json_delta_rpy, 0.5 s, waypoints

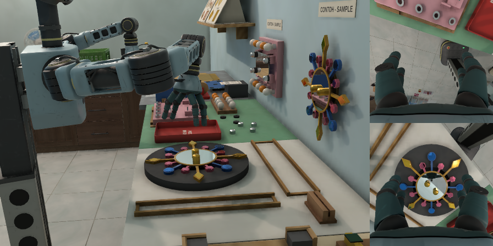R 400 -228 179, -21 -12 -97, -47 88 0, 112, tips 19 -66 131, 19 66 131, -19 65 131, -19 -65 131. L 382 395 227, 0 0 -100, 0 -100 0, 112, tips 19 66 131, 19 -66 131, -19 -66 131, -19 66 131. Base. Camera 53 -1240 488, 31 90 -29, 94 -34 -4

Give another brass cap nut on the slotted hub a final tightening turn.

{"done": true}
